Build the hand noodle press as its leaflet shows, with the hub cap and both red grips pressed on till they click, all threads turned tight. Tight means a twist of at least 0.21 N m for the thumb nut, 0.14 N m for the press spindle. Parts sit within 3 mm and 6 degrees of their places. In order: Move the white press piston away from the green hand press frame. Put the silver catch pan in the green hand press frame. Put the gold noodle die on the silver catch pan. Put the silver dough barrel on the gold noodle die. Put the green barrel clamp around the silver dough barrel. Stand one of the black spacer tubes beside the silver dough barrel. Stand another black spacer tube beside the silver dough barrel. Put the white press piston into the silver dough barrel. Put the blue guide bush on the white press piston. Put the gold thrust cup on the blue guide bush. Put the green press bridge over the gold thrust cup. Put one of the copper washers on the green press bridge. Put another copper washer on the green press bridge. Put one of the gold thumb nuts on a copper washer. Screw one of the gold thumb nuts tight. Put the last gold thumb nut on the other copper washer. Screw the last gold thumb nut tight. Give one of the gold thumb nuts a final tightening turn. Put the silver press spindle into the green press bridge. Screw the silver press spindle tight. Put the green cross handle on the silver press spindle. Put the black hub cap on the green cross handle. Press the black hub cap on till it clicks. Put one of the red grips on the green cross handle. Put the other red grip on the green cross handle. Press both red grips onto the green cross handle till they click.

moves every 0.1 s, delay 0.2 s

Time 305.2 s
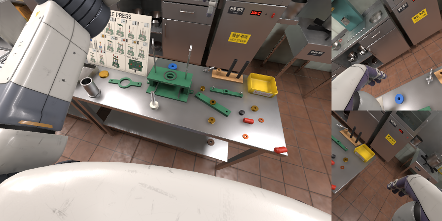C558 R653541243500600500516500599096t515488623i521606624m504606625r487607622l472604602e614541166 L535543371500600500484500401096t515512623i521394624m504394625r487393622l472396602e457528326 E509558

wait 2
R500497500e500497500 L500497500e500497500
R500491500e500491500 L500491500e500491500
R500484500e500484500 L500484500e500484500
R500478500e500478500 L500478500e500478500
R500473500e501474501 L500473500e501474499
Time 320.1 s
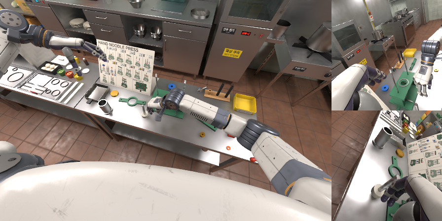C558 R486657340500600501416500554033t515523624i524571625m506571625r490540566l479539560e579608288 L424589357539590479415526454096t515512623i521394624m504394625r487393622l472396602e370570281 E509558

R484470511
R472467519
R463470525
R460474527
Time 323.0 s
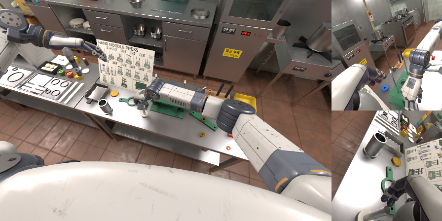C558 R467657354500600500416500554029t515525624i524569625m506569625r490540566l479539560e558595301 L424589357539590479415526454096t515512623i521394624m504394625r487393622l472396602e370570281 E509558

Rt500504500i500496500m500495500
Rt500504500i500495500m500495500
Rt500504500i500495500m500495500
Rt500504500i500495500m500495500
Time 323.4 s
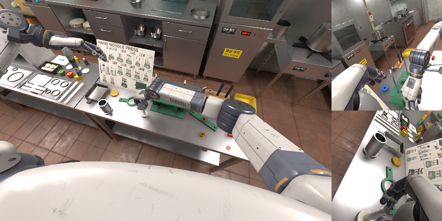C558 R467657354500600500416500554018t515530624i524564625m506562625r490540566l479539560e558595301 L424589357539590479415526454096t515512623i521394624m504394625r487393622l472396602e370570281 E509558

Rt500504500i500495500m500494500
Rt499500500i500495500m500500499
Ri500495500
Rt500505498i500499499m500496498
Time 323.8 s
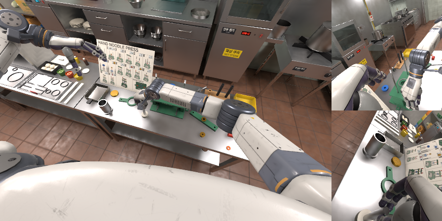C558 R467657354500600500416500554010t515533625i524559626m506558626r490540566l479539560e558595301 L424589357539590479415526454096t515512623i521394624m504394625r487393622l472396602e370570281 E509558

Rt501511497i499498498m500493498r500500498l500500498
Rt502513496i499497498m500492498r500500497l501500497
Rt501511497m500493498r500500497
Rr500500497l501501497
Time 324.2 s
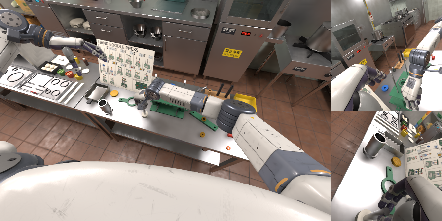C558 R467657354500600500416500554009t515534624i524557625m506558625r490540566l479539559e558595301 L424589357539590479415526454096t515512623i521394624m504394625r487393622l472396602e370570281 E509558

R500499500r500500497
R500494500i499496499r500500497l500500498
R502489499t500511497r500500497l500500498
R512482494t501512497m499493497l500500498
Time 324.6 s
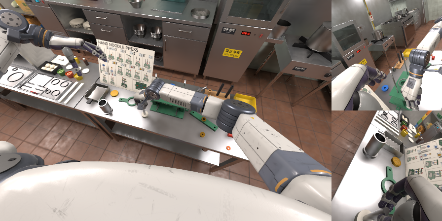C558 R467657354500600500416500554008t516534624i524557625m507558626r490540561l479540555e558595301 L424589357539590479415526454096t515512623i521394624m504394625r487393622l472396602e370570281 E509558

R526479488i499495498r500501497l500501498
R539478482t500512496m499492496l500501498
R546481479t500513495i499494498m500491496e554494493
R549486477t500514495r499501499l500501499e554495489
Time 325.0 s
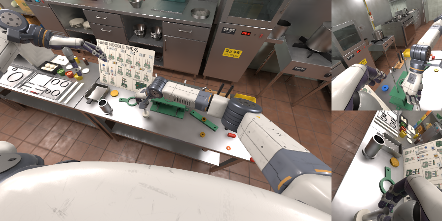C558 R473651351500600500416500554008t516535625i524557625m506558626r490541558l479540553e569594300 L425589357539589479415526454096t515512623i521394624m504394625r487393622l472396602e370570281 E509558

R548492477499500500500l500501499e551496485
R540496480i498494498r500501499e542498484
R535499483r500501499e535497485
R536501482
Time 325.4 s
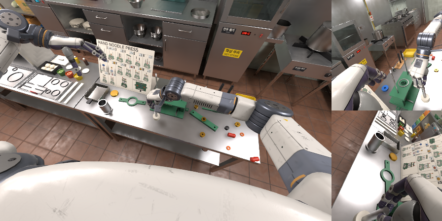C558 R490646342500600501416500554007t516535624i524557625m506558626r490542557l478542551e588593295 L424589357539590479415526454096t515512623i521394624m504394625r487393622l472396602e370570281 E509558

R542504480
R547508478
R548511477
R544516478
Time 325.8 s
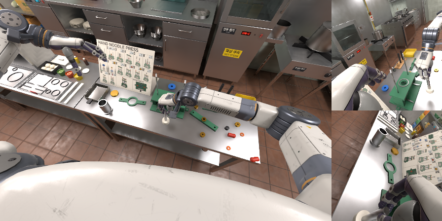C558 R505647335500600500416500554007t516535624i524557625m506558626r490542556l478542551e603592287 L425589357539590479415526454096t515512623i521394624m504394625r487393622l472396602e370570281 E509558

R538518481
R525518488
R512515494
R503509498
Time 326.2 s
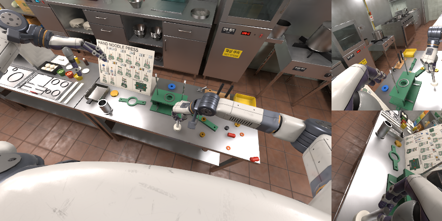C558 R521653327500600500416500554007t516535624i524557625m506558626r490542556l478542551e614592276 L424589357539590479415526454096t515512623i521394624m504394625r487393622l472396602e370570281 E509558

hold
hold
hold
hold
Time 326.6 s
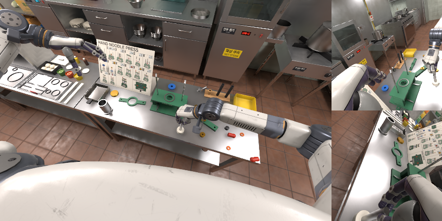C558 R523656326500600500416500554007t516535624i524557625m506558626r490542556l478542551e614593275 L424589357539590479415526454096t515512623i521394624m504394625r487393622l472396602e370570281 E509558

R500500501
R500502501
R500504500
R500505499
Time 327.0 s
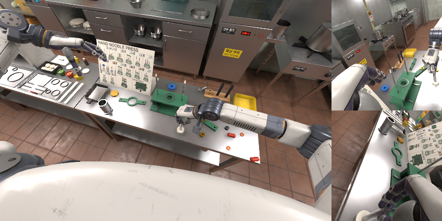C558 R523656327500600500416500554007t516535624i524557625m506558626r490542556l478542551e614593275 L424589357539590479415526454096t515512623i521394624m504394625r487393622l472396602e370570281 E509558

R500504500
R500499500
hold
hold
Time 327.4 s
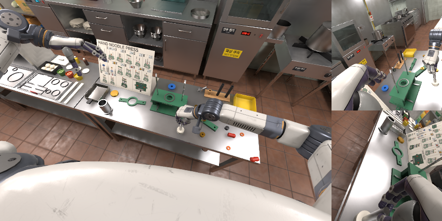C558 R523657327500600500416500554007t516535624i523557625m506557626r490542556l478542551e614593275 L424589357539590479415526454096t515512623i521394624m504394625r487393622l472396602e370570281 E509558

hold
hold
hold
hold
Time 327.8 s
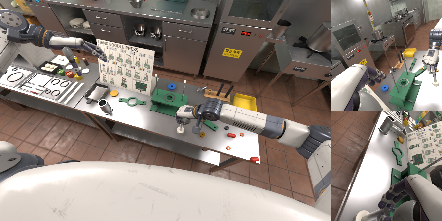C558 R523657326500600500416500554007t516535624i524557625m506558626r490542556l478542551e614593275 L424589357539590479415526454096t515512623i521394624m504394625r487393622l472396602e370570281 E509558

Li501500500r500505501
Rt499514496r500501500 Lm501500500r500528499l501515506
Li502500500m502500500r501560477l505546502
Lr502558452l507563477
Lr505533448l506546454
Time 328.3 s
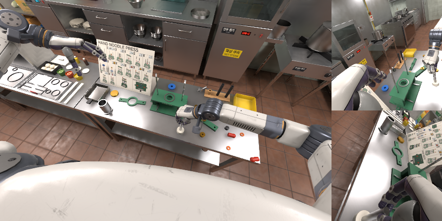C558 R523657326500600500416500554007t516535624i523557625m506558626r490543556l478542551e614593275 L424589357539590479415526454096t515512623i522394624m505394625r487413622l473405607e370570281 E509558

Lr502507469l504518458
Ll500500480
Lr500500497l501500496
R500500500t499508498i500497499m500495498 Ll501499497
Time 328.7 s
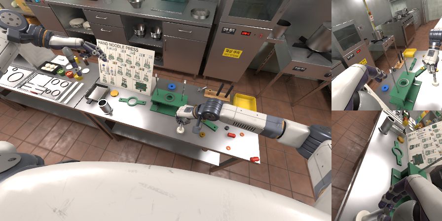C558 R523657326500600500416500554007t516535625i523557625m506558626r490543556l478542551e614593275 L424589357539590479415526454096t515512623i523394624m506394625r490460568l479462563e370570281 E509558

Rt500501500i500499500m500499500 Ll501500498
Rt500498500i500502500m500502500
Rt500497500i500504500m500504500
Rt500493499i500508499m500509499r500499501l500499501
